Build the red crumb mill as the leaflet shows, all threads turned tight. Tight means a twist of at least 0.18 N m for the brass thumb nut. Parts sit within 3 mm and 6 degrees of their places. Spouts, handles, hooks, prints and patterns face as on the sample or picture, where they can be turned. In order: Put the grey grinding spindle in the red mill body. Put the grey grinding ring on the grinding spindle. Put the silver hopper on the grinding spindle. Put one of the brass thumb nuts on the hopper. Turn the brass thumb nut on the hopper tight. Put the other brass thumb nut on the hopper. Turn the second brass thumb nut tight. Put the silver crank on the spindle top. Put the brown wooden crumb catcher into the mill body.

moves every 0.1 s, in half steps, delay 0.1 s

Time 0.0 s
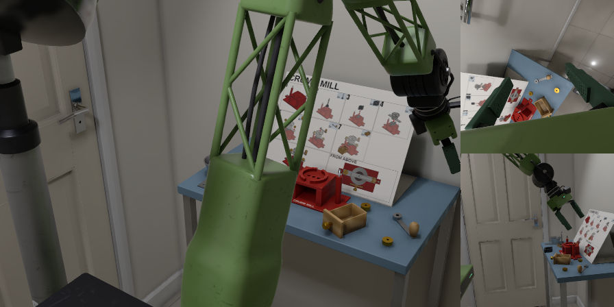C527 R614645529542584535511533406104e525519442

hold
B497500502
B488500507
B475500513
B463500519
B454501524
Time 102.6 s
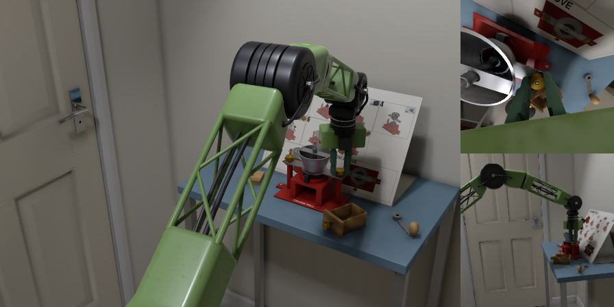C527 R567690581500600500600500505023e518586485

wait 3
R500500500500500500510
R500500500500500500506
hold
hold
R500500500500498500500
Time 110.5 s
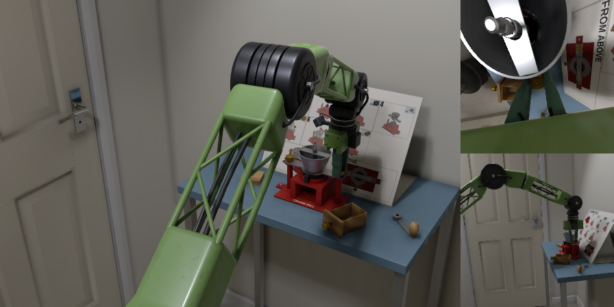C527 R567690581499600500564501577023e518586485

R501500502500576500500
R501500502500574500500
R501500502500568500500
R501500502500556500500
R500500500500532500500
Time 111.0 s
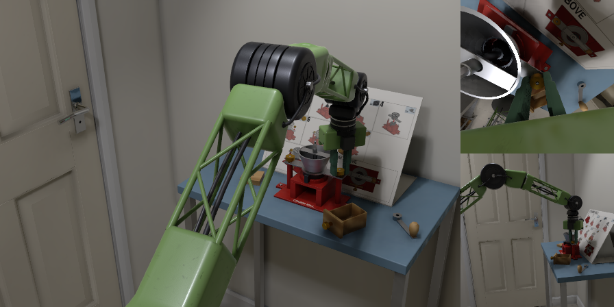C527 R567690581499600500598501519023e518586485

R500500500500512500500
hold
hold
R501500502500500500510
R501500502500500500506
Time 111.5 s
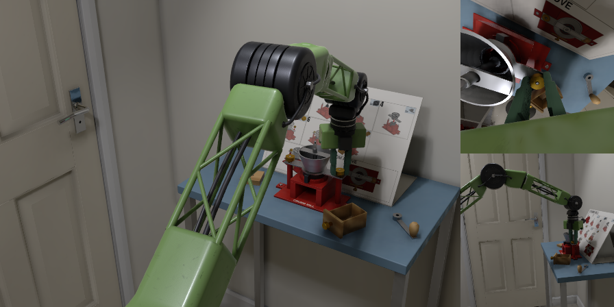C527 R567690581499600500600501505023e518586485

hold
hold
R499500498500496500500
R500500500500478500500
R500500500499456498500
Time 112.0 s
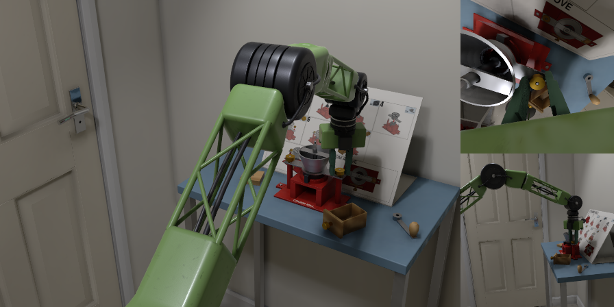C527 R567690581499600500600501506029e518586485

R500500500499438498500
R500498500500428500500
R502500499500424500500
R500502500500424500500
R498500501500424500500
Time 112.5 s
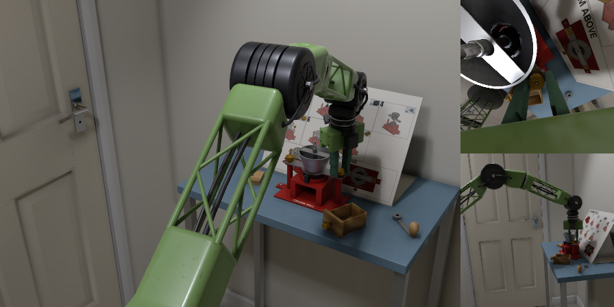C527 R567690581500600500580500560029e518586485

R500498500500424500500
R500494500500424500500
R500488500500424500500
R500482500500424500500
R500480500500424500500
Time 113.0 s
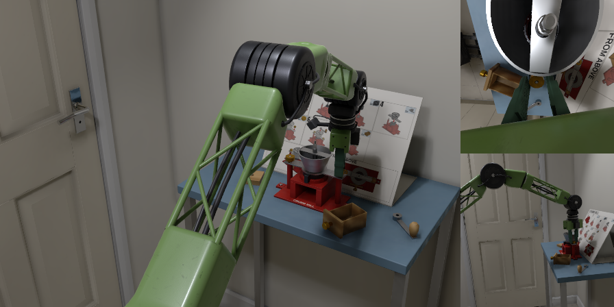C527 R567689581500600500520500598029e517585485

R500488500500424500500
R500496500500424500500
R500500500500424500500
R500498500500422500500
R500500500500422500500
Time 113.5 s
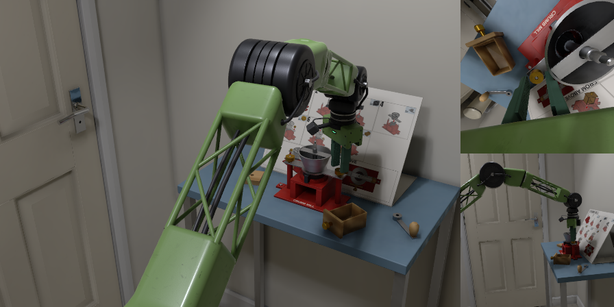C527 R567686581500600500449500586029e517584484

R500500500500424500500
R500500500498424501500
R500500500500424500500
R500502500500424500500
R502498499500424500500
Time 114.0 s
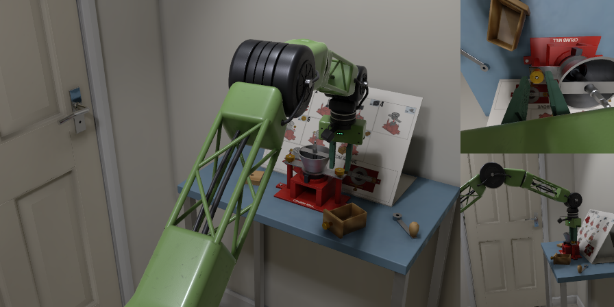C527 R567686581500600500405500530029e517585484

R500500500500424500500
R500502500500424500500
R500506500500424500500
R500514500500426500500
R500516500500434500500
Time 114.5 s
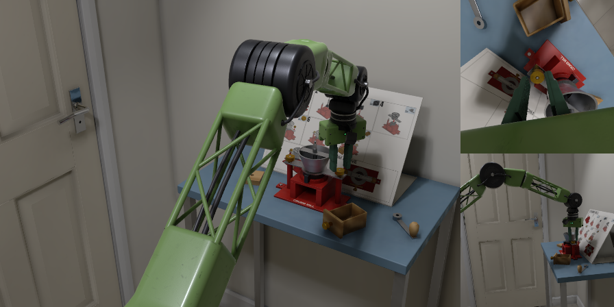C527 R567686581500600500409500459029e517585484

R500516500500444500500
R500510500500468500500
R500504500500490500486
hold
hold
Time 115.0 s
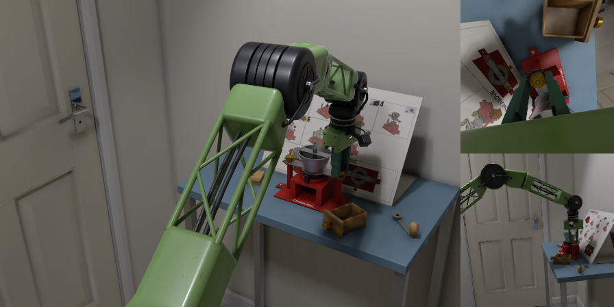C527 R567689581500600500433500426028e518586485

hold
hold
hold
R501500502500524500500
R501500502499548498500
R501500502499564498500
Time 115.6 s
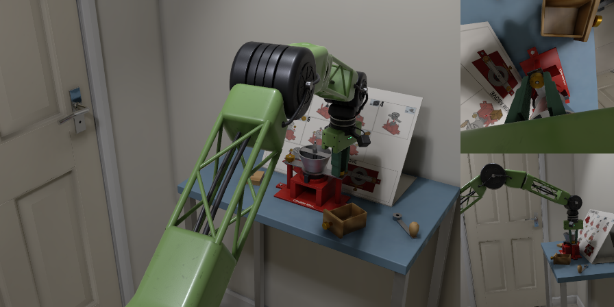C527 R567690581500600500428499431023e518586485

R501500502500574500500
R502500501500578500500
R500500500500578500500
R500500500500578500500
R500500500499578498500
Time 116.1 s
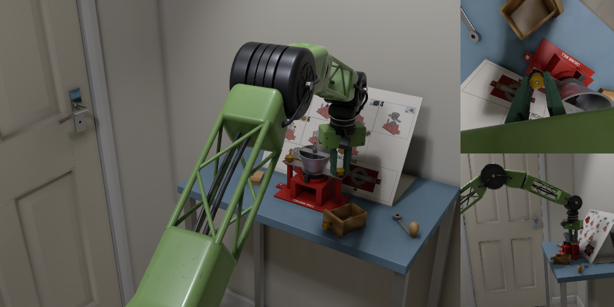C527 R567690581500600499400500491023e518586485

R500500500499578498500
R500500500500578500500
R500500500500576500500
R500500500499576498500
R500500500499578498500
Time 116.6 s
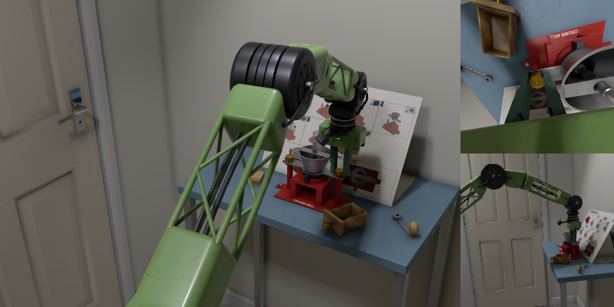C527 R567690581500600499420500560023e518586485

R500500500500578500500
R500500500500576500500
R500500500500576500500
R498500501500576500500
R498500501500576500500
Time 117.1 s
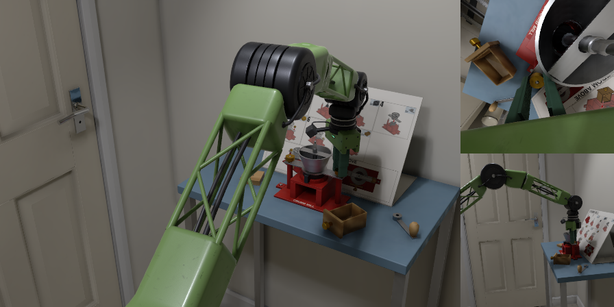C527 R567690581500600499481500598023e518586485

R499500502498578501490
R501500502498578501500
R501500502500576500500
R499500502499576498500
R499500502499576498500
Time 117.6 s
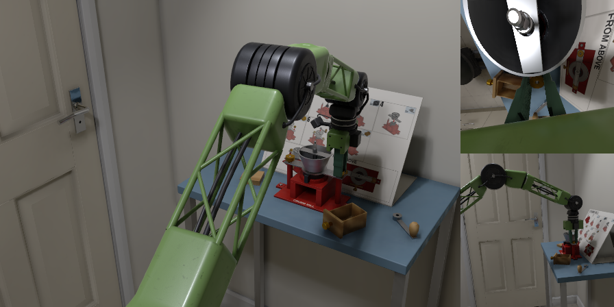C527 R567690581499600499552501585023e518586485

R499500502500574500500
R501500502500562500500
R501500502500548500500
R499500502500542500500
R499500502500542500500
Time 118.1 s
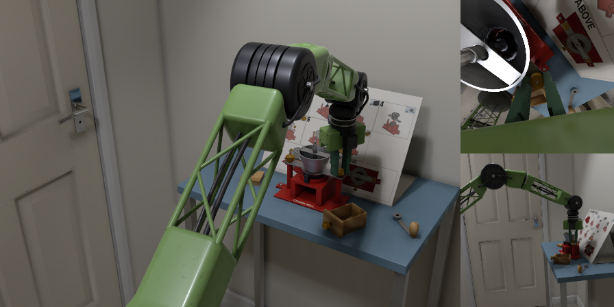C527 R567690581499600499592501539023e518586485

R499500502500542500500
R501500502500540500500
R501500502500526500500
R501500502500512500500
hold
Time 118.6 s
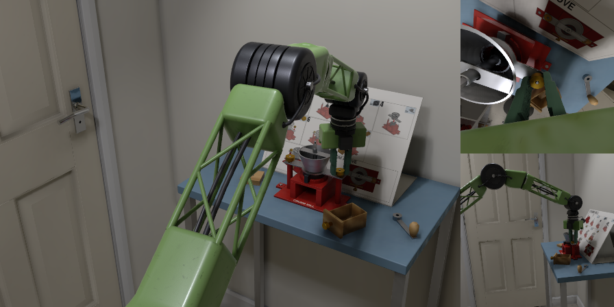C527 R567690581499600499600501507023e518586485

R501500502500504500500
hold
R501500502500504500500
hold
hold
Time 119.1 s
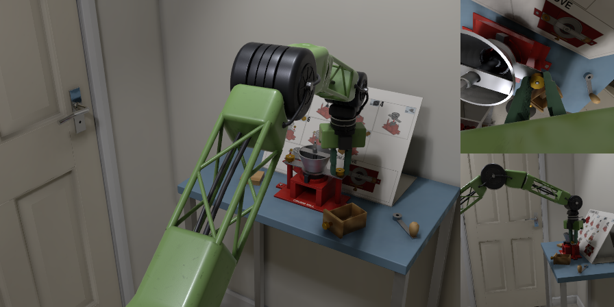C527 R567690581499600499600501504024e518586485

R500500500500502500510
R500500500500500500505
hold
hold
R500498500
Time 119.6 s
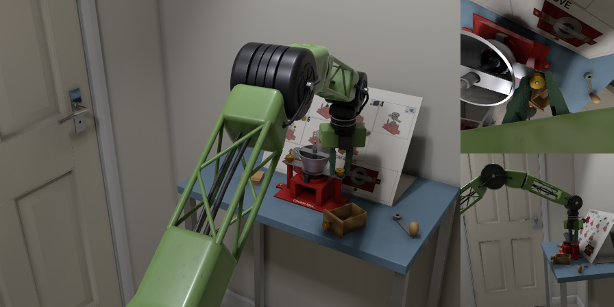C527 R567690581499600499600501504029e518586485

R500484500
R504468499502502499500
R520454490508504500500
R538452479514508498506
R560478464526514497500
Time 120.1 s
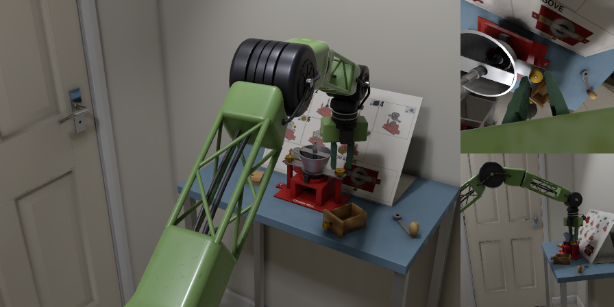C527 R568684580499600502600501502029e518583482

R576512459538520495500
R585532457542524494500
R580540458542524494500
R569542464538520493500
R562538470534518494500
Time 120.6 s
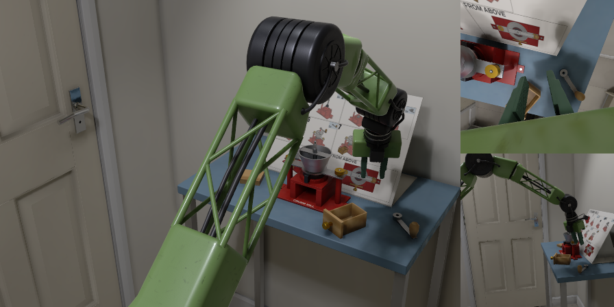C527 R588686570507594533599499483035e527571466

R551538475527516494500
R545540477518512497500
R531534485510506499500
R519532494506502498500
R508520500
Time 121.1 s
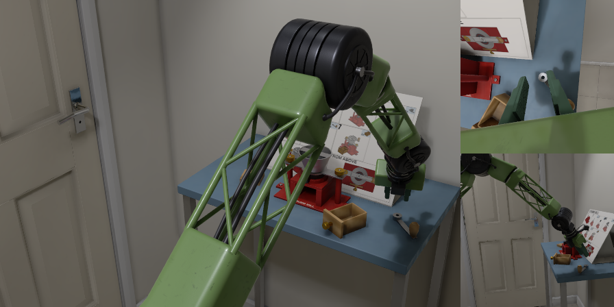C527 R602697563515584552596500471035e535571460

R502508499
hold
hold
R501502502
R501514504
